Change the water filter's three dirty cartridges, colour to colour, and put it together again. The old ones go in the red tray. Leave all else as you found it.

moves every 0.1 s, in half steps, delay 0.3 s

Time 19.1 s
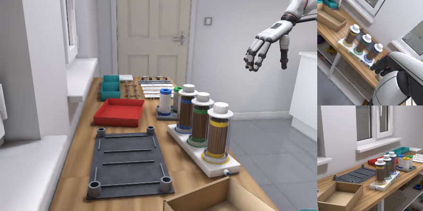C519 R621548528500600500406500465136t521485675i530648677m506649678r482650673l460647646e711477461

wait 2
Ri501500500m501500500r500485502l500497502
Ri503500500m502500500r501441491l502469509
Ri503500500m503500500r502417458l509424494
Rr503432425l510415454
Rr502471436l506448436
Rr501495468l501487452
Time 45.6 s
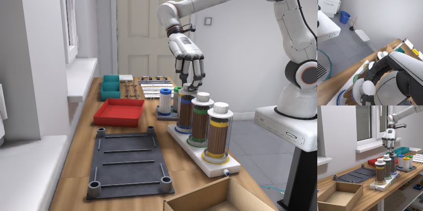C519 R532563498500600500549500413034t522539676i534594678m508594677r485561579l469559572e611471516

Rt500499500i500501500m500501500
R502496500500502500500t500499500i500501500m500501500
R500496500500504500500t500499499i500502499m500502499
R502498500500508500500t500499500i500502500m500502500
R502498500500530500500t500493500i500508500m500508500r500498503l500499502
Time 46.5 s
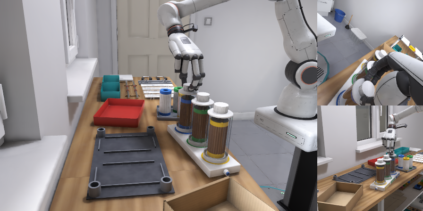C519 R532562497501600500538500408045t521533677i534599678m508599678r486560580l469559573e613470516

R504498500500596504500l501498504
R504498500500586504500r500500503l501500503
R502498500500576504500t500501500r500500503
R502498500500570504500r500500503l500501502
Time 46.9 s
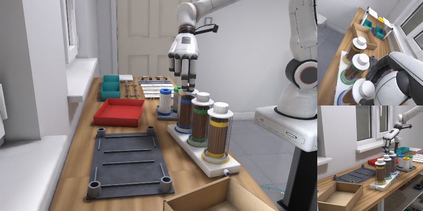C519 R532563497502600500473501404057t521527677i533605678m508605677r486558588l469555580e631464515

R502496500502558504500
R502498500502546504500r500499502
R502500500502542502500
R502500500502540502500
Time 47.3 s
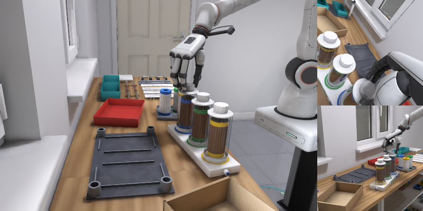C519 R532563497501600499423501436056t521528677i533605678m508605677r486558592l470555584e649462512

R500498502502538502500
R502498502502538502500
R500498500502538500500
R500498500502536500500
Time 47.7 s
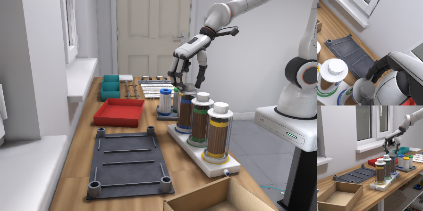C519 R532563497500600500406500465056t521528677i533605678m508605677r486557594l470555584e658462512

R500498500502536502500
R502498500502536502500
R500500500502536500500
R500500502502542500500
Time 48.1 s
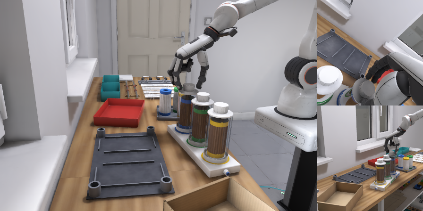C519 R532562497501600500400501492056t521528677i533605678m508605677r486557594l470555584e661462513

R500498502502548500500
R500496500502550500500
R498498500502550500500
R498500500502566500500
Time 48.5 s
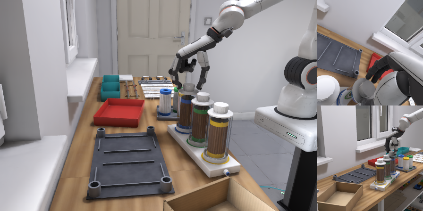C519 R532563497500600499402500521056t521528677i533605678m508605677r486557594l470555584e661462514

R500500502502584498500
R500500500502598498500
R500500498504602498500
R500500498502604496500
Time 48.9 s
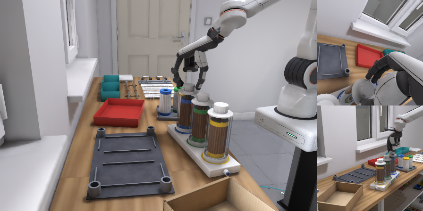C519 R532562497499600499420500560056t521528677i533605678m508605677r486557594l470555584e654462513

R502500500502604496500
R502502500500606496500
R502502498500606496500
R500502500500604496500
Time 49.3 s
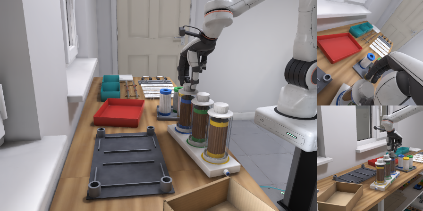C519 R532562497499600500482500598056t521528677i533605678m508605677r486557594l470555584e634464504

R500502500500604498500
R502502500498594498500
R502502500498580498500
R502500502498554498500
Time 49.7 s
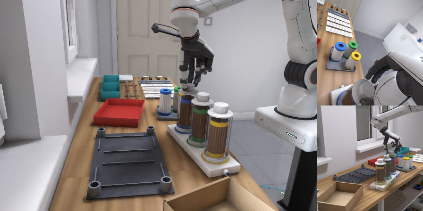C519 R532562497499600501557500582056t521528677i533605678m508605677r486557594l470555584e612472499

R502500500496524498500
hold
R502498500
hold
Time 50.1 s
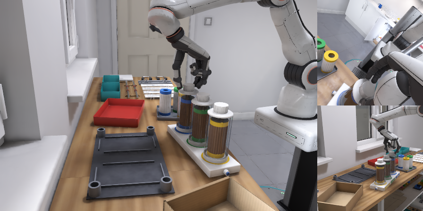C519 R532562497500600501593500537056t521528677i533605678m508605677r486557594l470555584e602477501

Rt500506500i500494500m500495500
R502500502500498500500t500512500i500489500m500489500
Rt500511500i500488500m500489500
R502500500500498500500t500501500i500498500m500498500
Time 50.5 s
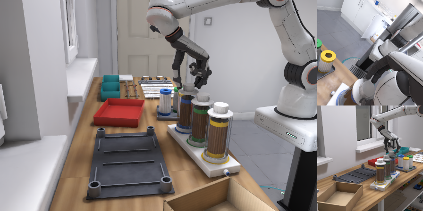C519 R532562497500600500594500535056t521528677i533605678m508605677r486557594l470555584e601478502

R502500500500498500500t501512496i499496498m500497498r500501498l501500499
R502500500500498500500t503531490i498487496m500488495r500500496l501501496
R504498500500482500500t504545482i497478493m499480492r500500496
R504498502500458500500t504543483r500500496l501501496
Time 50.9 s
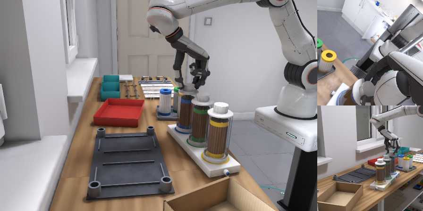C519 R532562497500600500593500536039t522536677i534596678m509596678r486557594l470555584e602477502

R504498502500434500500t504545483i497477493m499479492r500500496l501501497
R504496502500414502500m500480492r500500496l501501497
R504498502500404502500r500501496l500501497
R504498504500402500500i498477493r500501496l500500497
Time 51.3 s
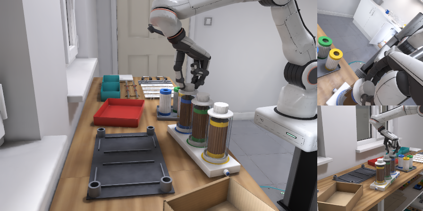C519 R531563497501600500584500555034t522540676i533595677m508594677r486557589l470557580e603476500

R504498504502402500500t503545482r500501496l500501497
R502498504502402500500
R502498504500402500500i497478493r499501497l500501497
R503498506500404502500
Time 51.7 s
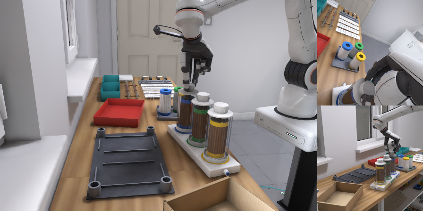C519 R532562497501600499528501596034t522539676i533594677m508594677r486558584l470558576e617469499

R503500506500404502500r499502498
R503500506500402502500
R503500506500410502500
R503500506500422502500
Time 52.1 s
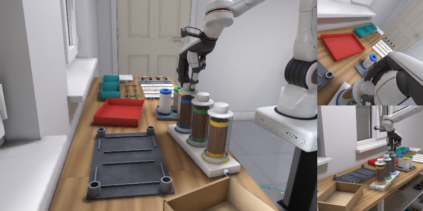C519 R532562497501600500457501590034t522539676i534593677m508594677r486559580l469559572e637463506

R503502506498428500500
R501502506498440500500
R501502506500454502500
R502502504500460502500
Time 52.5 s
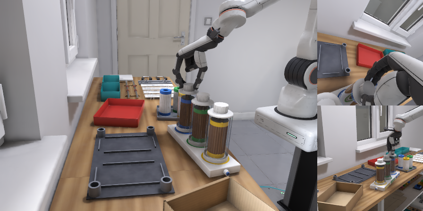C519 R532562497501600500412501547034t522539676i534594677m508594677r485560580l469559572e655462513

R500502504498460500500
R500502504498462500500
R500502504498464500500
R500502504498462500500
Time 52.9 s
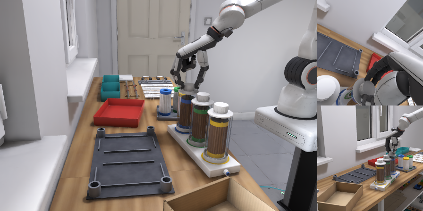C519 R532562497501600501401500513033t522539676i534594677m508594677r485560580l469559572e661462514

R500502504500462500500
R500502502500462500500
R500502502498462500500
R500502502498460500500
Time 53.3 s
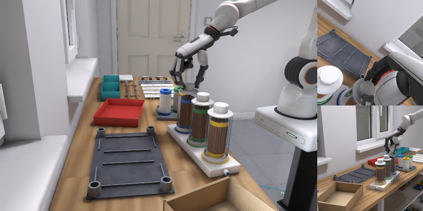C519 R532562497500600500401500485033t522539676i534594677m508594677r485560580l469559572e661462513

R500502502498456500500
R498502502498452500500
R498500502498450500500
R500500500500444500500
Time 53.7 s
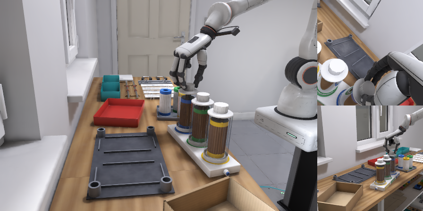C519 R532562497500600501410500457033t522539676i534594677m508594677r485560580l469559572e657462512

R498500500500432498500
R498500500498422498500
R498500500498414498500t504544483m500481493r500502499
R500500500498408498500
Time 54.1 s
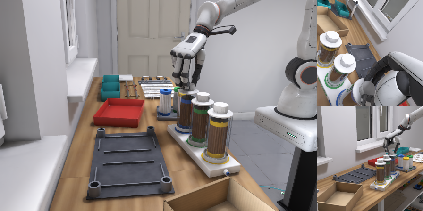C519 R532562497499600501435501424033t521539676i534594677m508594677r485560580l469559572e648462512

R500498500498404498500
R500498500500406498500
R500498500500418496500t504543483i497479493m499481492
R500498498500438496500
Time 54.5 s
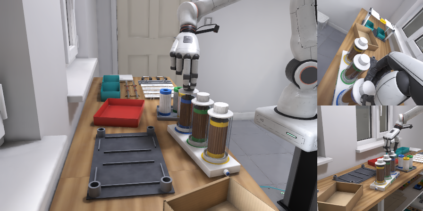C519 R532562498498600501494500400034t521539676i534594677m509594677r486561579l469559572e629464515

R500498498500466496500t504542484m499482493
hold
hold
Rt503540486i497480494l500501500
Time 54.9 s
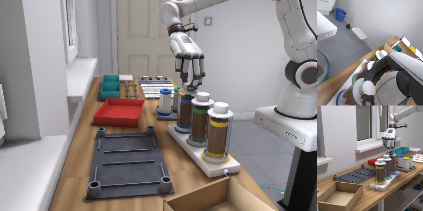C519 R532562498499600500547500412034t522539676i534594677m509594677r486561579l469559572e613470516

R502496500t501520494i498490497m500492497
R502494500500502500500t501500500i500501500m500500501l500499500
Rt500499500m500501500l500499500
R502494500500502500500t500499500i500501500m500501500
R502496500500502500500t500499500i500502500m500502500l501500500
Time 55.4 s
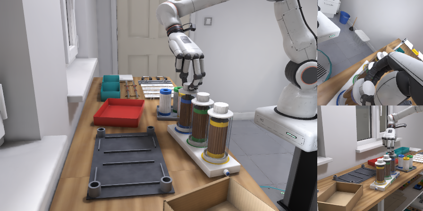C519 R532562498500600500548500412035t522538676i534594678m509595677r486562579l469560572e611471516

R502498500500508500500t500498500i500503500m500503500
R502500500500530500500t500491500i500509500m500509500r500499502l501499502
R502500502500556500500t500490500r500497509l501497507
R504498502500580502500t500494500m500505500r500498506l501498506
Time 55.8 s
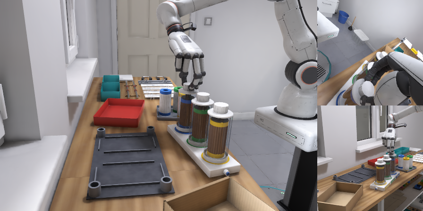C519 R532561497500600500546500411040t522535676i534597678m509597678r486562579l468559572e611471516

R504496500500596502500t500499500i499501500r500498509l501498508
R504496500500598504500r500498507
R504498502500594504500t500501500r500498505l501500505
R504498502500584504500r500500503
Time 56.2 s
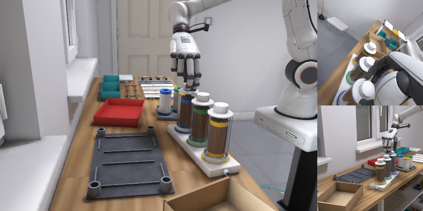C519 R532562497501600501501501400057t521526676i534605678m509605678r486559586l469556578e620467516

R502498500500574504500
R502498500502570504500r500500501
R502498500502560504500
R502498500502550504500
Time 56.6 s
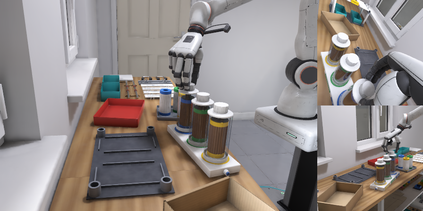C519 R532561497502600500444501417056t522527676i533605678m509605678r486557593l470556584e641462513

R502500502502544502500
R502500502502540502500
R502500500502540502500
R500498500502540500500
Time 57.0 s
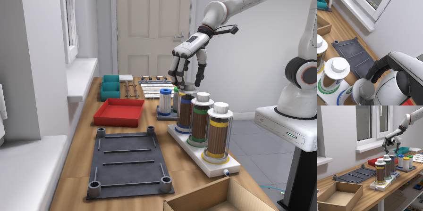C519 R532561497501600500411501454056t522527676i533605678m509605678r486557594l470556584e654462512

R500498500502538500500
R500500500502536502500
R502500500502536502500
R500498502502538502500
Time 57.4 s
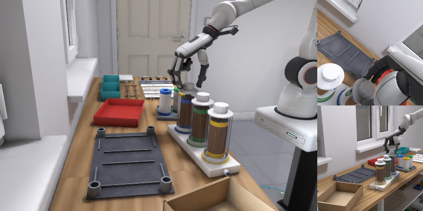C519 R532561497501600500401501483056t522527676i533605678m509605678r486557594l470556584e660462512

R500498502502540500500
R500500500502544500500
R500500500502548500500
R500500502502550500500
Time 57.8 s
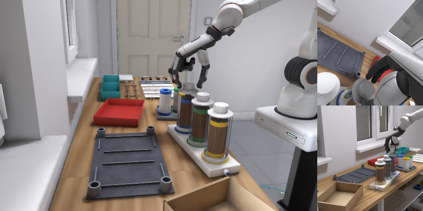C519 R532561497500600499401500511056t522527676i533605678m509605678r486557594l470556584e662462513

R500498502502556500500
R500498502502572498500
R500500500504588498500
R500500500504600498500
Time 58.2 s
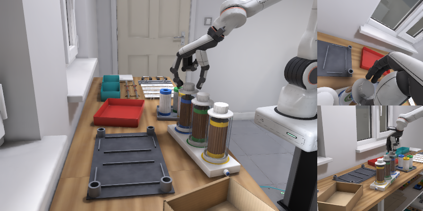C519 R532561497500600499411500546056t522527676i533605678m509605678r486557594l470556584e659462514

R500500498502604498500
R500502500502606498500
R500502500502606496500
R502502500500604496500
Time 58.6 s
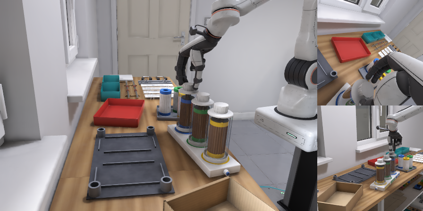C519 R532561497499600499459500591056t522527676i533605678m509605678r486557594l470556584e644462509

R502502498500604496500
R502502500500604496500
R502502500498602498500
R502502500498590498500
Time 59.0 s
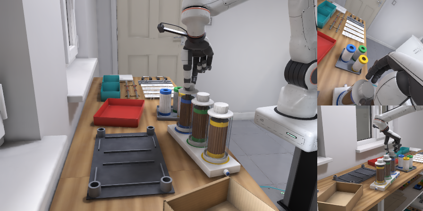C519 R532561497499600500537501593056t522527676i533605678m509605678r486557594l470556584e621468500

R502500500498574498500
R500500500498544498500
hold
hold
